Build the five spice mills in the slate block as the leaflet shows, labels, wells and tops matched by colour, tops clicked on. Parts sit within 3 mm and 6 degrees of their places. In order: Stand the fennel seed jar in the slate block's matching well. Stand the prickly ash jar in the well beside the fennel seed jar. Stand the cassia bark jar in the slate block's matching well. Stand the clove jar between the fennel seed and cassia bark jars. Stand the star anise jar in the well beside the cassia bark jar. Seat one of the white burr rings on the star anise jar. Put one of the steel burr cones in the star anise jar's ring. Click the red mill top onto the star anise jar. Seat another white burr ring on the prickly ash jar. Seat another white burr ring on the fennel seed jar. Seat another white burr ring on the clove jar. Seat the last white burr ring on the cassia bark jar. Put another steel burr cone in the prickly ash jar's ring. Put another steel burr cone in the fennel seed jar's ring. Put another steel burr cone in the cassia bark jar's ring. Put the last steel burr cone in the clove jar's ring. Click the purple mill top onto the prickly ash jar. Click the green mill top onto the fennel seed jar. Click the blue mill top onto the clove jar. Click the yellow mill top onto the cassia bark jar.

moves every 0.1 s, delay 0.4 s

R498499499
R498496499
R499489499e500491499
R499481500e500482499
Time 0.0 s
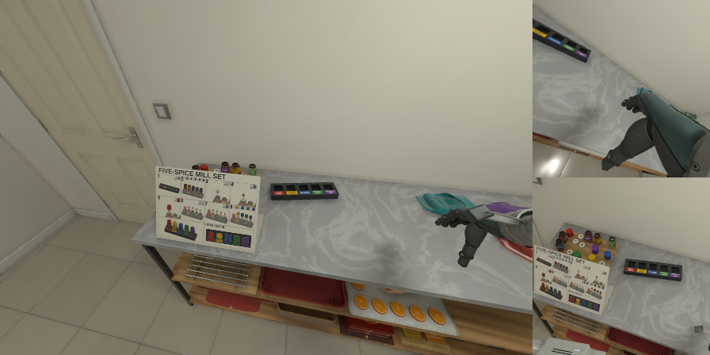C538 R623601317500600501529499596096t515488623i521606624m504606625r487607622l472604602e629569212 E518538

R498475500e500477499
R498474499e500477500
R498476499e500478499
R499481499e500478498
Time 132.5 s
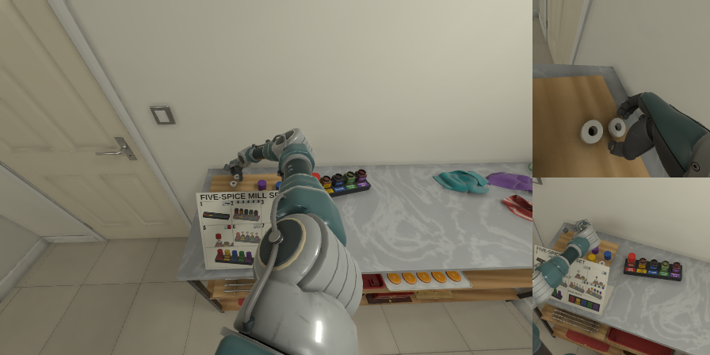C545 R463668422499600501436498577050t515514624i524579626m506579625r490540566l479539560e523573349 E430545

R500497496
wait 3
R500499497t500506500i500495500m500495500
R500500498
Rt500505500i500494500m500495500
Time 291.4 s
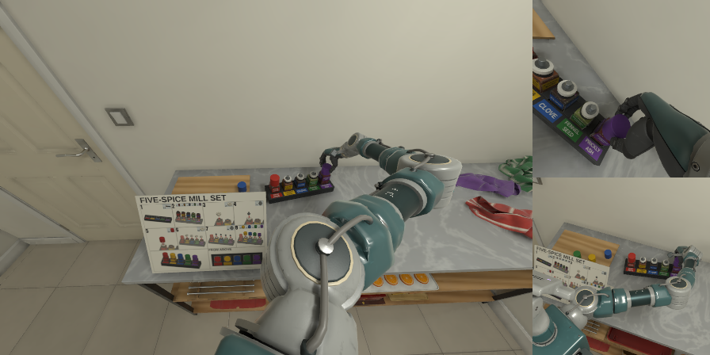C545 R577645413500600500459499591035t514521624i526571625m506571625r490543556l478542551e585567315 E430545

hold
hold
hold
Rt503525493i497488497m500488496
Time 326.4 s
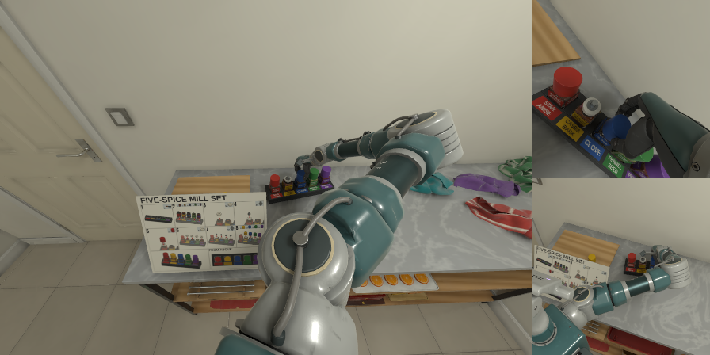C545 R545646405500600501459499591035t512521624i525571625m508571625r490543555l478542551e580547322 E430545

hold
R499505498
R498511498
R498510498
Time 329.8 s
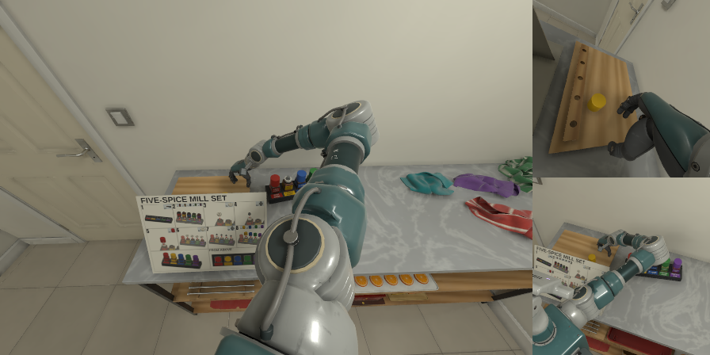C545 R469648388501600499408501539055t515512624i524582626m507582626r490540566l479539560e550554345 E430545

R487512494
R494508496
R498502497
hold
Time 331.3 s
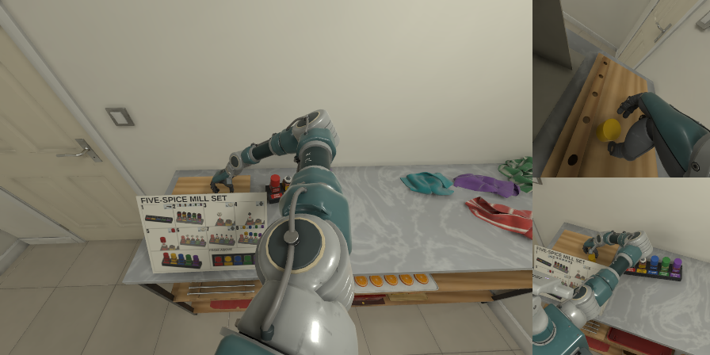C545 R453657384501600499402501521055t515512624i524582626m507582626r490540566l479539560e536560350 E430545

R500509497
R500502498
hold
hold
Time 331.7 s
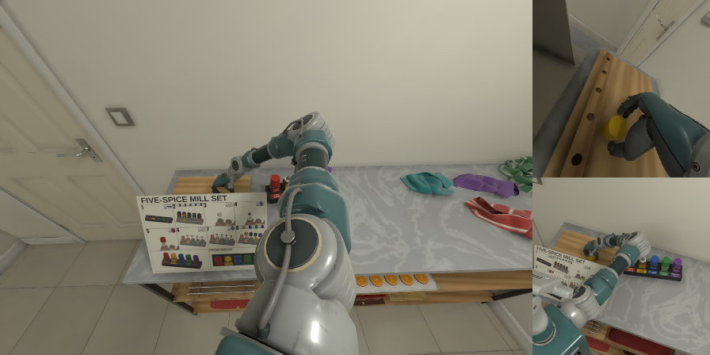C545 R454664384501600499402501521055t515512624i524582626m507582626r490540566l479539560e533563350 E430545

Rt500505500i500495500m500494499
R499499498500500501500
Rt500505500i500495500m500495500
Rt500504500i500495500m500495500
Rt500504500i500494500m500495500
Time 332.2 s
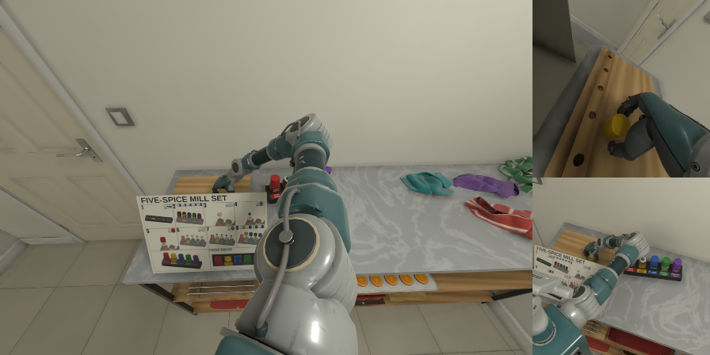C545 R454665384501600500402501521052t515513624i524580626m507580626r490540566l479539560e532563350 E430545

Rt500504500i500494500m500495500
Rt500501500i500499500m500499500
R500498498t501518496i499492498m499492497r500500499l500501499
Rt503536489i498484495m499484494r500500497l500500497
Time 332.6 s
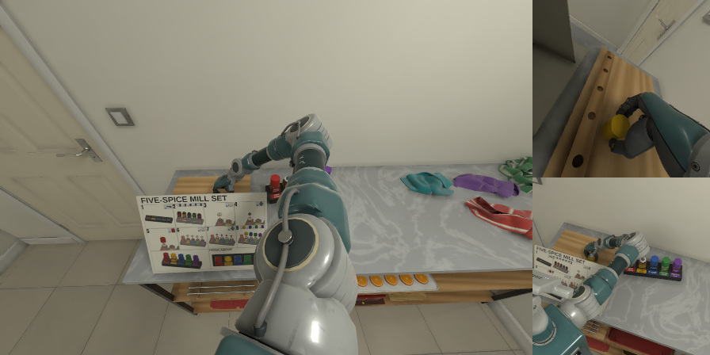C545 R454665384500600499402500521041t515518624i524574626m507573625r490540566l479539560e532563350 E430545

R500497498t505546481i497477493m499478491l501500497
R500496498r500500497l501500497
R501495498t505545480i497476492m499476490r500500497
R501493498t505545481i497475492r500500497l500500498
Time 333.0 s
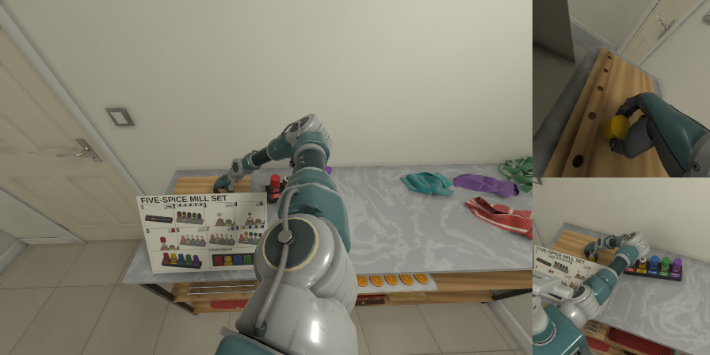C545 R454665384500600499402500521037t515520624i524571625m506572625r490540565l479539558e532563350 E430545

R501485498r500500497l500500498
R503476499
R510472500500503499500t505545480r500501497l500501498
R518473502500507498500
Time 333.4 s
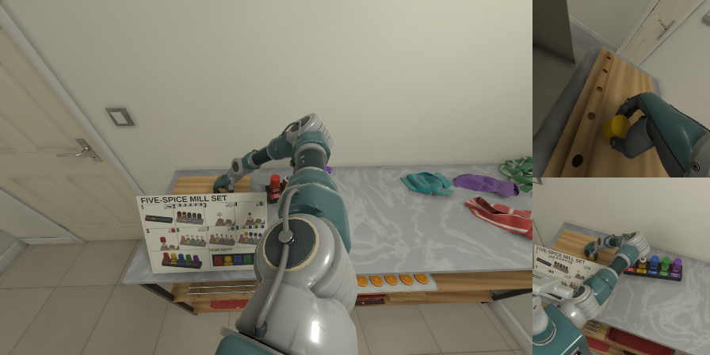C545 R454663384500600499402500521036t515521624i524571625m505572625r490540560l479539555e533563350 E430545

R524477504499513498500
R527480505498517497500i496478492r499501499l500501499
R531481505498519497500
R534480506498519497500
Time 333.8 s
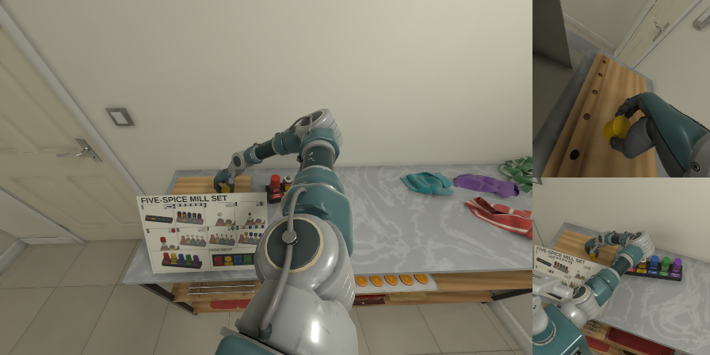C545 R458654385501600499403501526035t515521624i525569625m505572625r490540558l479540553e540558348 E430545

R535480507498519497500t505545480r500502499l500501499e528494487
R535480507498519497500e527497486
R534481506498519497500
R534483506498518497500
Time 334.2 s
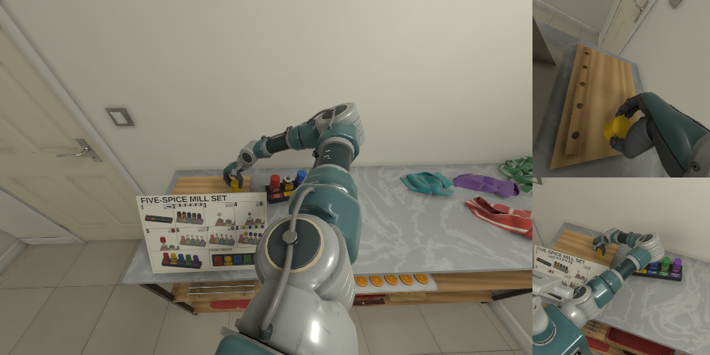C545 R471645388504600496414506550035t515521624i524570625m505572625r490541557l478541552e551553344 E430545

R533486506498518497500
R534487507498518497500
R539487508498515497500
R547488510499511498500
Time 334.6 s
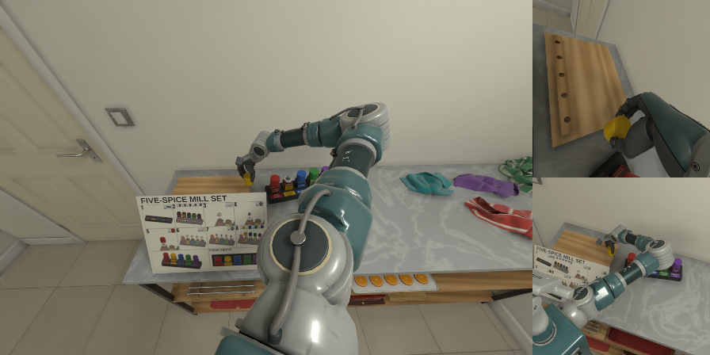C545 R487637392506599490433512574035t515521624i524570625m504572625r490543556l478542551e562550339 E430545

R552492511499508498500e518495484
R553496511499507498500e517498484
R549500510499507499500e513500488
R543503509499507499500e509500491
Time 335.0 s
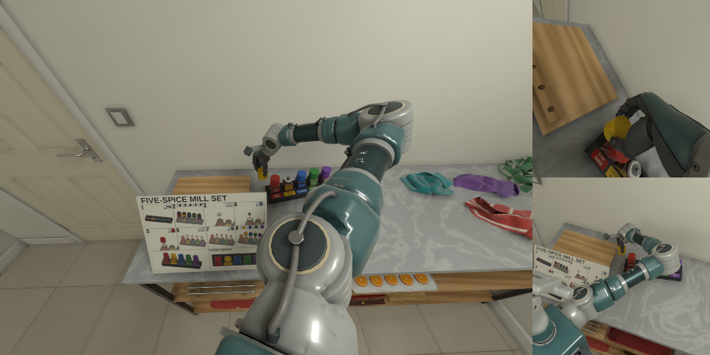C545 R506632397507599486450515585035t515521624i524570625m504572625r490543556l478542551e570547333 E430545

R529509506500504499500
R516513502t504545480
R505509500
R501503500
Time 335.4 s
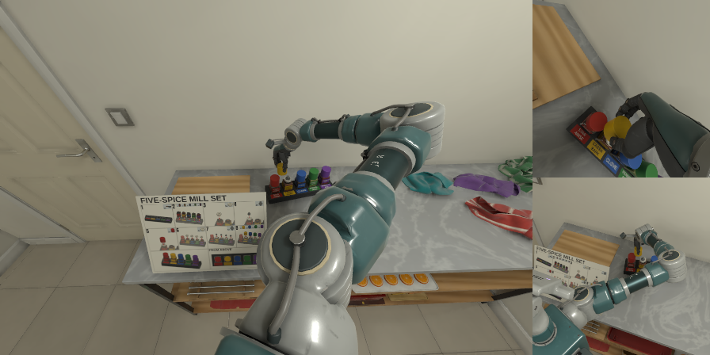C544 R526633402507598484459518590035t515521624i524570625m504572625r490543556l478542551e576545327 E430545

hold
hold
hold
hold
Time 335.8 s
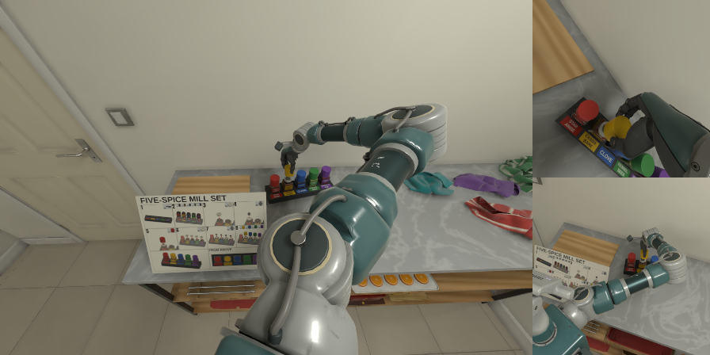C545 R529636402508598484460517590035t515521624i524570625m504572625r490543556l478542551e576546327 E430545

R498500498
R498501499
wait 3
R497499498500501501500
R495499498501501502500
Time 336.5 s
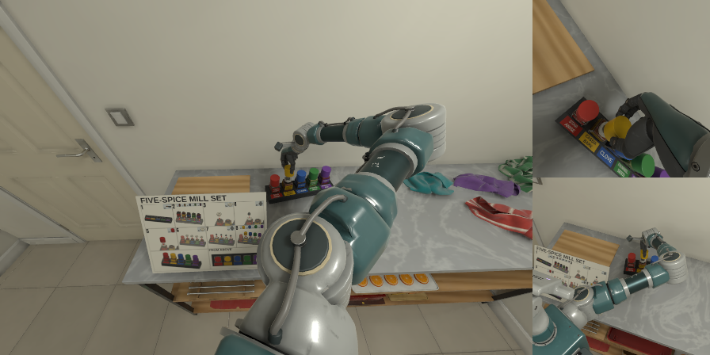C545 R528636403508598484460517590035t515521624i524570625m504572625r490543556l478542551e576546327 E430545

R496503498501500502500t503545480m501476490
R498507498
R499509499
R499509499
R499508499
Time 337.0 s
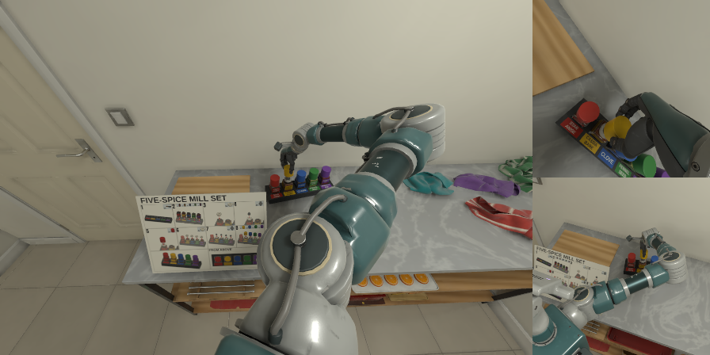C545 R527636402506599485460516590035t515521624i524570625m505572625r490543556l478542551e576547327 E430545

R499506499
R499504498
R499502498t508545481i497478493
R500501497
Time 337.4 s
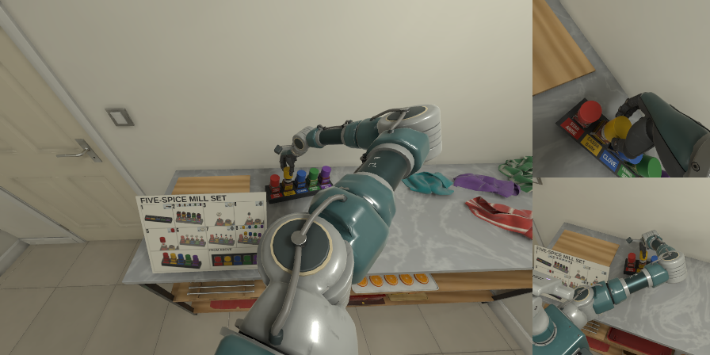C545 R527641402506599485460516590035t511521624i524569625m506573625r490543556l478542551e575547328 E430545

R500501496
R501500496
R500500496t508545480
R500502496
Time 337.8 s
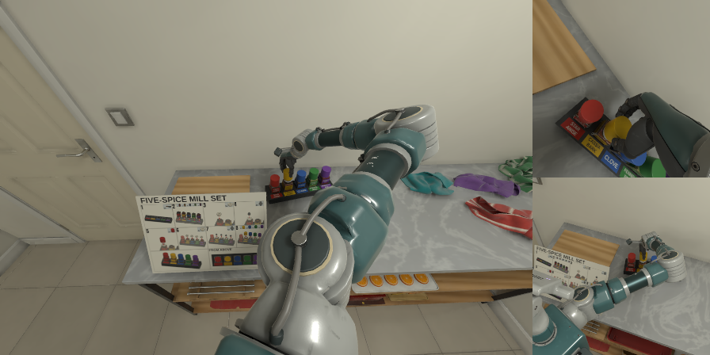C545 R527642402506599485459516590035t512521624i524569625m506572625r490543556l478542551e574548328 E430545

R499503497501500501500
R498502500502500501500
R498501502
R498502501501500500500
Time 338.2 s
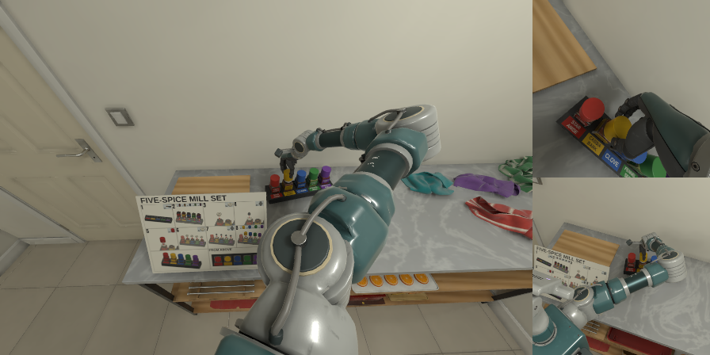C545 R528643401506599485460516590035t513521624i524569625m506572625r490543556l478542551e575547328 E430545

R498503500t508545480
R499502498
R500501496
R501500495
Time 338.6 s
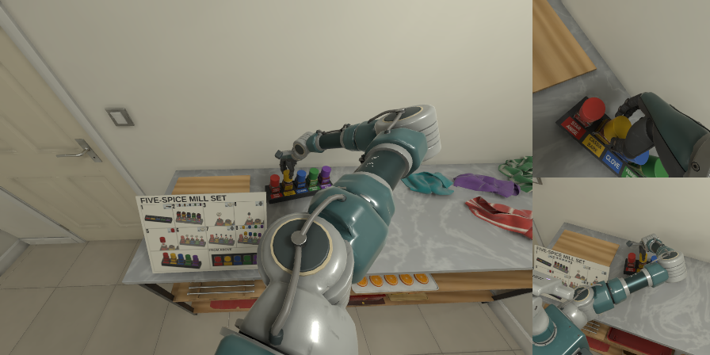C544 R527644402504599487459514590035t513521624i524569625m506572625r490543556l478542551e574548329 E430545

R501500495502500501500
R501502495505500502500
R501503496508500503500e506503494
R500503497508500503500
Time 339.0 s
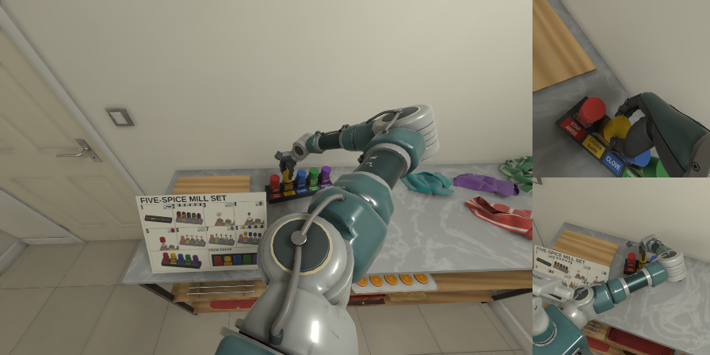C545 R528645401504599487459513590035t515521624i525570625m506572625r490543556l478542551e574548328 E430545

R499502497506500503500
hold
hold
R499500498
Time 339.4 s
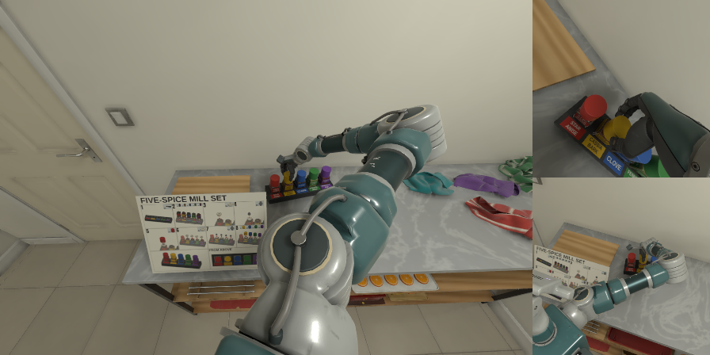C545 R528646401501600495459504591035t515521624i525570625m506572625r490543556l478542551e577548326 E430545

hold
hold
hold
R499503498
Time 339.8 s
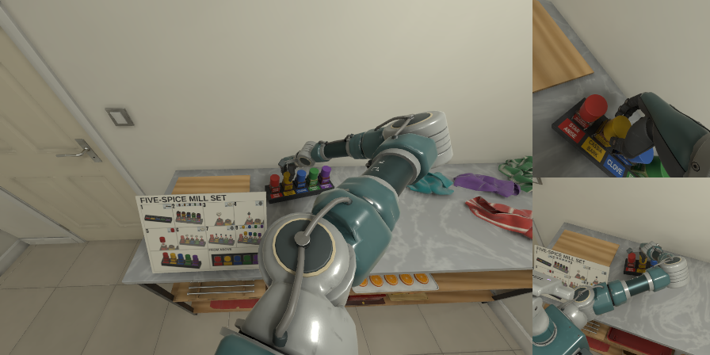C545 R528646401499600499459500591035t515521624i525570625m506572625r490543556l478542551e578549325 E430545

R499507498
R499509498
R499511498
R499512499
R499512498499500499500
R499512498t505546480m499477491
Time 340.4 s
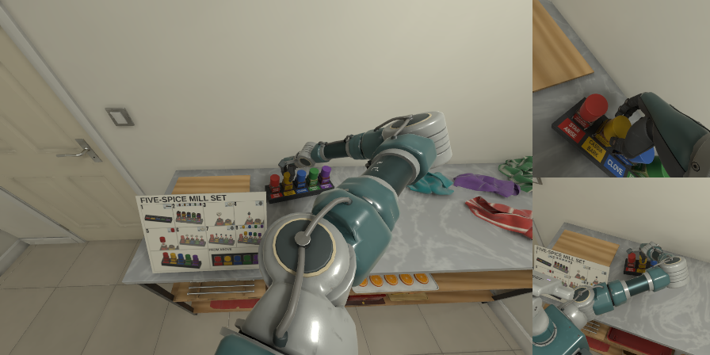C544 R528647401498600500459500591035t515521624i525570625m506572625r490543556l478542551e578550326 E430545

R499510498
R500506498
R500501498
R499496498
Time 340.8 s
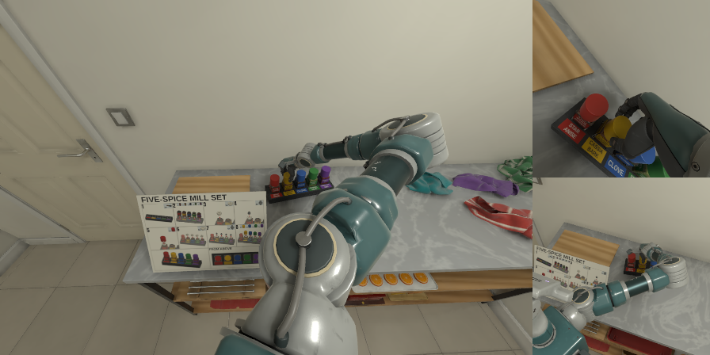C544 R528648402498600500459499591035t515520624i524569625m506571624r490543556l478542551e577551327 E430545

R499491498
R499488497
R499488496
R498492497
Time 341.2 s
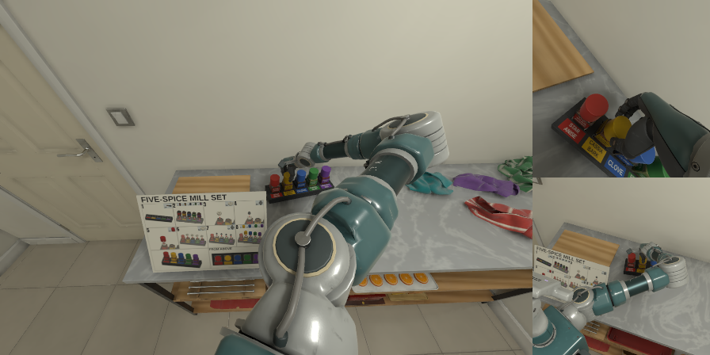C544 R528647401499600499459500591035t514521624i524569625m506572625r490543556l478542551e578549325 E430545

R498497498
hold
hold
hold
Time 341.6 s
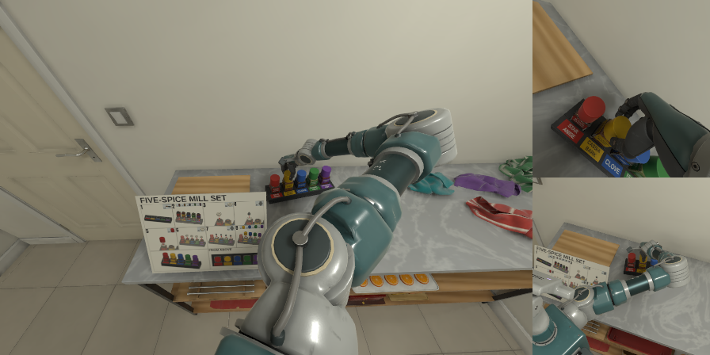C545 R528643401499600499459500591035t514521624i524569625m506572625r490543556l478542551e579547324 E430545

R499506498
R499511498
R498510498
R499506498
hold
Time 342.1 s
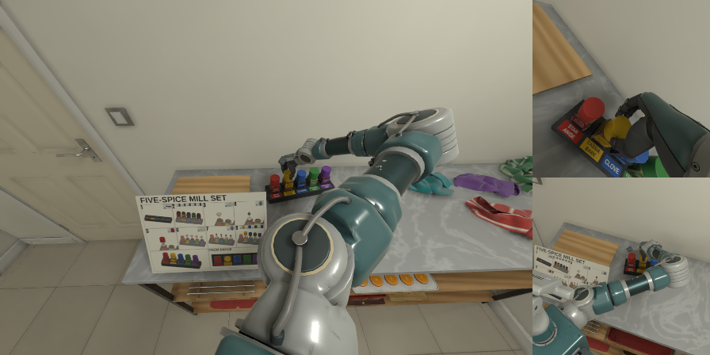C545 R528643401499600499459500591035t514521624i524569625m506572625r490543556l478542551e579547324 E430545

hold
hold
Rt504535488i497483495m500482493
Rt501513498i499494499m500493499
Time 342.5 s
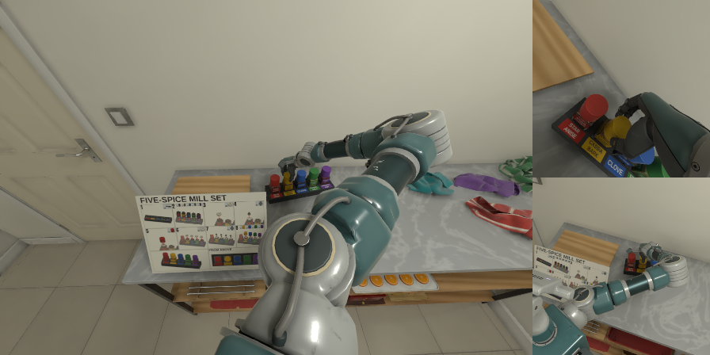C545 R528647401499600499459500591035t514521624i524569625m506572625r490543556l478542551e578549325 E430545

R499500498t500499500i500501500m500501500
R499498498
R499490498t500500499i500502500m500502500
R498479498t500499500i500502500m500502500
R498471498t500495500i500506500m500505500r500499501l500499501
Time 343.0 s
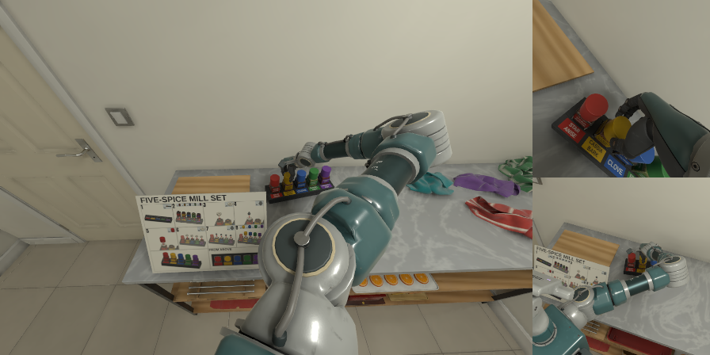C544 R528647401499600499459500591038t514518624i524570625m506572625r490543556l478542551e578549325 E430545

R497468497t501491500i499511500m500511500r500499502l500500503e505488492
R494467496500496500500t501488500i499515500m500515500r500498506l500499503e505490492
R491465495500491500500t501487500i500516500m501517500r500499504l501498505e505491492
R488466494500487499500t500490500i500511500m501511500e505496493
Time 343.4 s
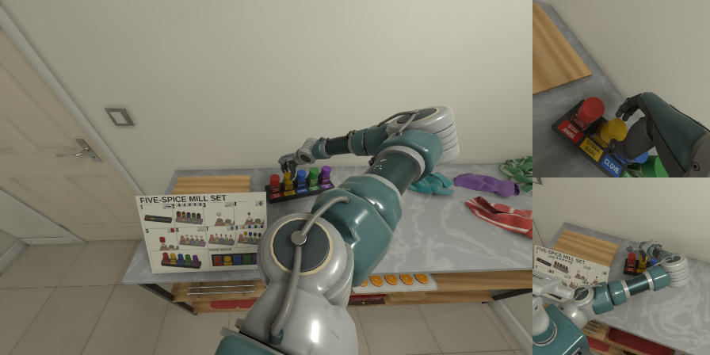C544 R528638401499600499459500591047t514515624i524576625m506578625r490542557l478541551e579545323 E430545

R486467493500485499500m500504500r500500502l500500503
R487473494500487500500t500498500m500499500l500500502
R490480495499490500500r500500502
R494490497r500500502
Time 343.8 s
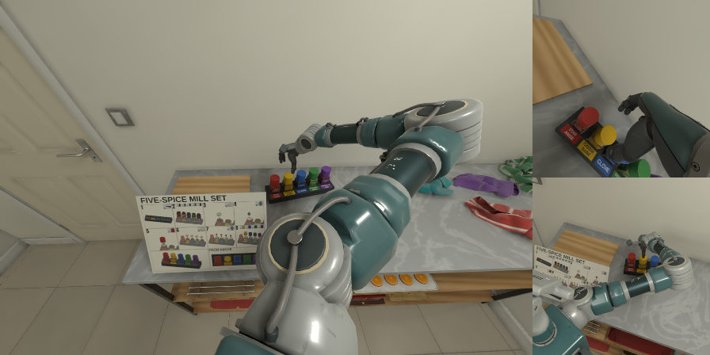C544 R525626399500600500449500586078t515501624i524593626m506595625r490541561l478540556e582541319 E430545

R497496498500498500500r500500502l501500501
Rr500500502
R499500499
Rr500499501l500499501
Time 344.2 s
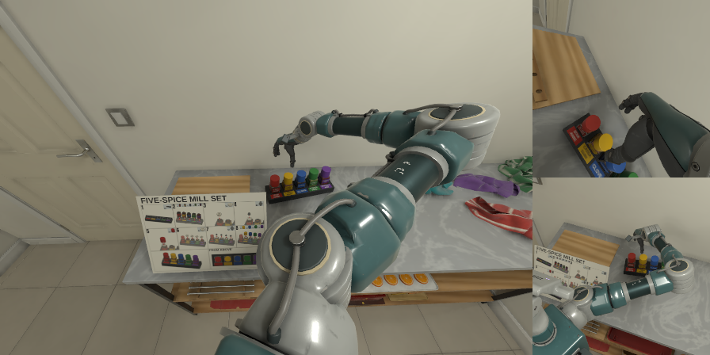C544 R521617398501600499437501578080t515499624i524594626m506594625r490541564l478540558e584542317 E430545

R499500499
hold
hold
hold
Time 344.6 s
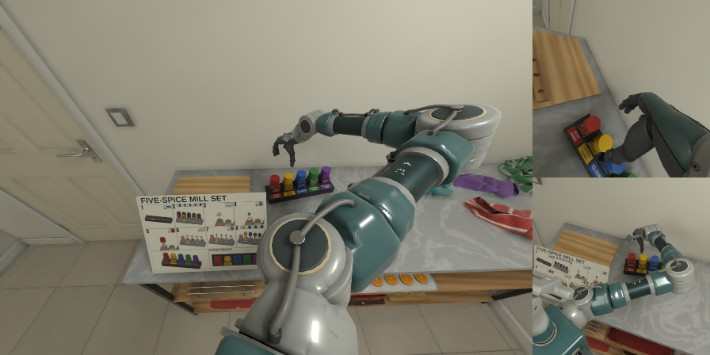C544 R521617397500600499437501577080t515499624i524594626m506594625r490540566l479539560e584542317 E430545

hold
hold
hold
hold
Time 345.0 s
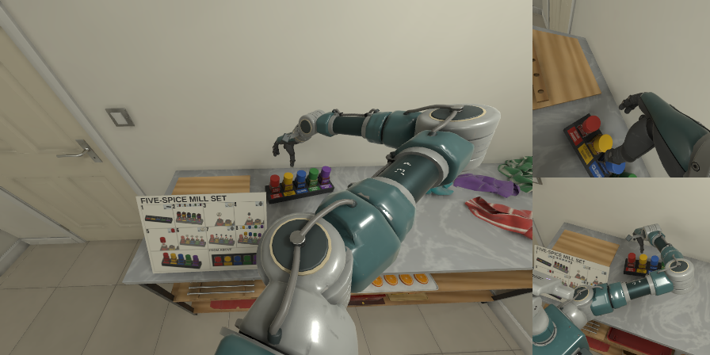C544 R521617397500600499437501577080t515499624i524594626m506594625r490540566l479539560e584542317 E430545

hold
hold
hold
hold
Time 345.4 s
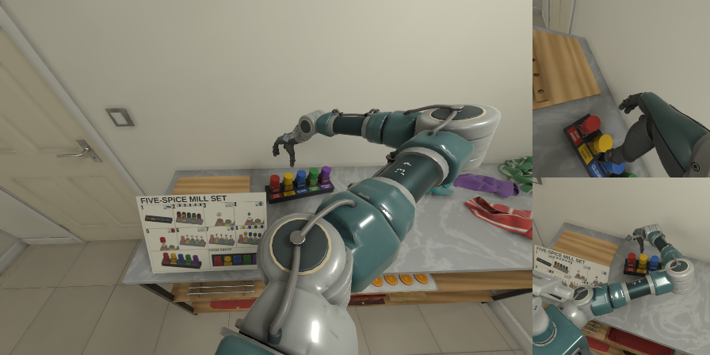C544 R521617397500600499437501577080t515499624i524594626m506594625r490540566l479539560e584542317 E430545

done
